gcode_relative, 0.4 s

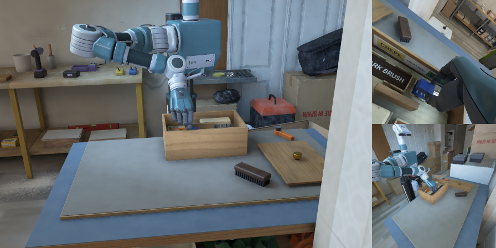R 458 -180 106, 6 7 -100, 97 -25 4, 9, tips 15 29 124, 15 61 125, 6 46 63, -10 42 56, -22 42 51. Base. Camera 1492 -586 557, -87 33 -36, 36 93 -2

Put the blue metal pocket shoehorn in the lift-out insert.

G91 G1 X0.2 Y-0.6 Z-9.2 A-3.2 B0.5 C0.1 S0.0
